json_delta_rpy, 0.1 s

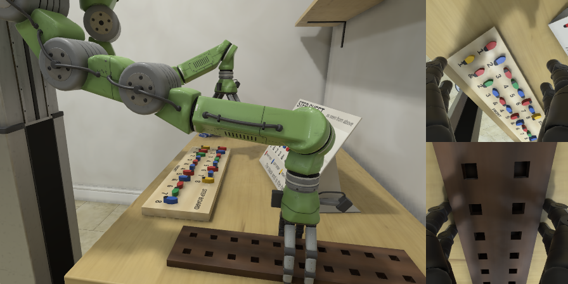R 629 -345 18, 0 0 -100, -18 -98 0, 118, tips 18 -67 147, 18 67 148, -18 67 147, -18 -66 147. L 520 311 188, 0 0 -100, 73 -68 0, 126, tips 18 74 147, 18 -74 147, -18 -74 147, -18 74 147. Base. Camera 457 -802 379, 1 96 -27, 100 -1 1

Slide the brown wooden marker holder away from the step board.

{"right": {"position": {"x": -0.2, "y": -0.7, "z": 0.6}, "grip": 0.95, "thumb": {"thumb_x": 0.0, "thumb_y": -2.4, "thumb_z": -0.4}, "index": {"index_x": 0.0, "index_y": 1.3, "index_z": -0.1}, "middle": {"middle_x": 0.0, "middle_y": 2.1, "middle_z": 0.0}, "ring": {"ring_x": 0.0, "ring_y": -1.6, "ring_z": 0.1}}}
